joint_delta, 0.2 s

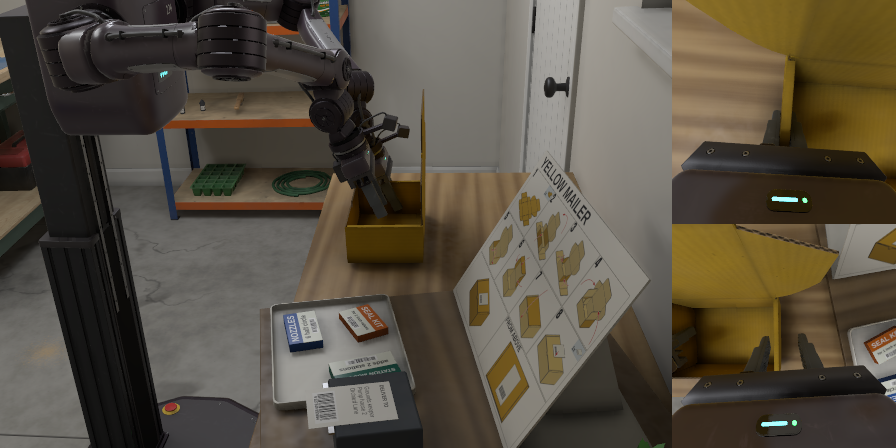R joints 98 23 -114 100 -61 -18 -19, 532 -59 134, 39 3 -92, 7 -100 0, 40. L joints 81 40 -113 95 -46 -29 -42, 550 178 29, 42 1 -91, -1 -100 -2, 10. Torso joints 832. Base. Camera 640 -1331 728, -14 89 -44, 99 12 -5

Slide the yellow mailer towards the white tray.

R529575466514522558414502 L492432512454482490532499 T498 B500500500
